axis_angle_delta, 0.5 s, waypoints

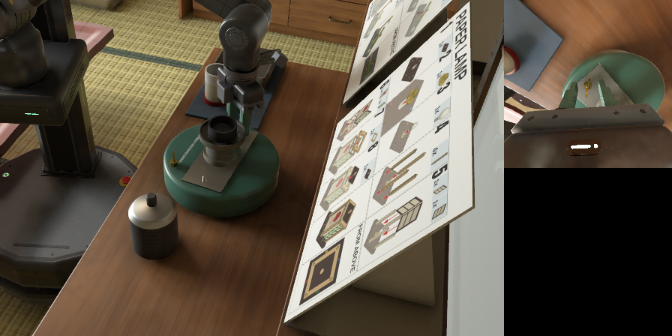R 326 570 82, 1 -1 -100, 85 53 0, 39. Camera 1293 582 849, -74 2 -68, -2 100 5

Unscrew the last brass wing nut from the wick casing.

position: 0.0 0.0 0.1; rotation: 0.98 0.16 0.08 0.4; gripper: 0.7
